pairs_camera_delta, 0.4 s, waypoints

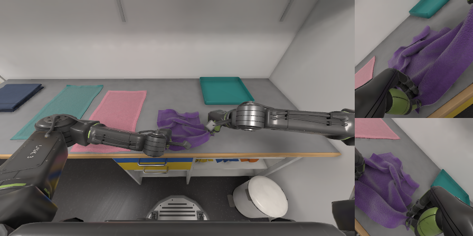R 153 53 534, -1 66 75, -26 -73 63, 0, tips 17 35 123, 22 48 125, 4 45 124, -13 47 122, -28 49 110. L -47 132 588, 0 65 76, -7 76 -65, 9, tips 15 -38 126, 20 -64 126, 3 -59 126, -13 -49 122, -28 -50 109. Base. Head 0 49. Camera 1347, 0 -66 -75

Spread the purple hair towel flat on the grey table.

R: position x=+0 y=+0 z=+0 thumb thumb_x=+5 thumb_y=+41 thumb_z=-23 index index_x=-4 index_y=-25 index_z=-14 middle middle_x=+2 middle_y=-11 middle_z=-7 ring ring_x=+0 ring_y=+1 ring_z=+0 little little_x=+0 little_y=+0 little_z=+0 | L: position x=-1 y=+4 z=+3 rotation rx=-0.6 ry=-0.1 rz=+0.1 grip=-9 thumb thumb_x=+6 thumb_y=-47 thumb_z=-29 index index_x=-1 index_y=+26 index_z=-11 middle middle_x=+2 middle_y=+16 middle_z=-7 ring ring_x=+0 ring_y=-4 ring_z=+0 little little_x=+0 little_y=-7 little_z=+0 | base forward=+0 left=+0 turn_left=+0.0 | head pan=+0.1 tilt=+0.0
